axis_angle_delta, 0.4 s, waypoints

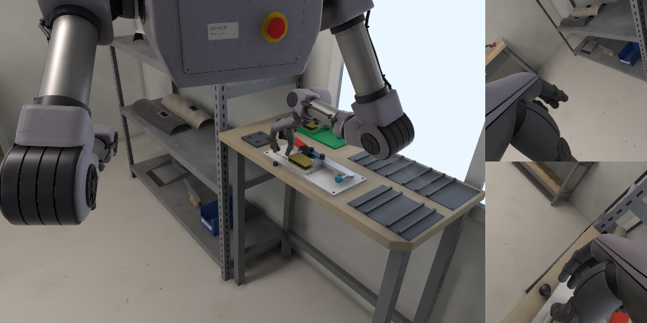R 322 -292 51, 0 -1 -100, 88 47 0, 28, tips 15 25 124, 22 69 125, 5 68 125, -11 40 66, -27 37 60. L 180 300 116, 0 0 -100, -100 0 0, 96, tips 15 12 123, 26 -105 124, 5 -106 125, -16 -106 122, -40 -102 103. Base. Camera -663 224 628, 81 -31 -49, -36 -93 0

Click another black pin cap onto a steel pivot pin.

right position: 0.3 0.4 -0.2; rotation: -0.01 0.12 0.99 2.0; gripper: 2.9; thumb: 0.0 -0.1 0.0; index: 0.0 0.0 0.0; middle: 0.0 0.0 0.0; ring: 0.0 0.0 -0.1; little: 0.0 0.0 0.0
left position: 0.0 0.0 0.0; rotation: -0.97 0.11 -0.22 0.1
base: 0.0 0.0 0.0
